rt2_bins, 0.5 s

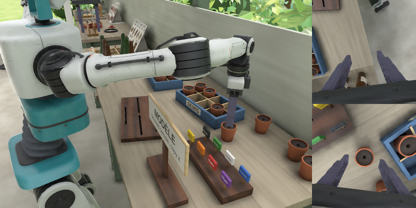R 555 -373 102, 0 0 -100, 79 61 0, 77. L 340 351 323, 0 -1 -100, -93 37 0, 65. Base. Camera -71 -824 563, 49 73 -49, 82 -57 -2

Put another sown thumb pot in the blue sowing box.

0 129 128 104 128 128 128 102 128 128 128 128 128 128 126 128 128 128
